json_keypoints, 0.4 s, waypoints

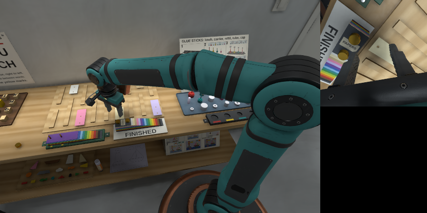R 483 383 869, 5 -5 -100, 70 71 0, 54. Camera -89 344 1448, 67 -21 -71, -27 -96 2
{"arm": {"points": [476.3, 388.8, 988.2, 456.8, 356.2, 868.5, 508.9, 409.1, 868.7]}}

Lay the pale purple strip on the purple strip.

{"arm": {"points": [504.4, 234.2, 972.7, 496.9, 197.7, 852.7, 517.2, 269.2, 852.7]}}
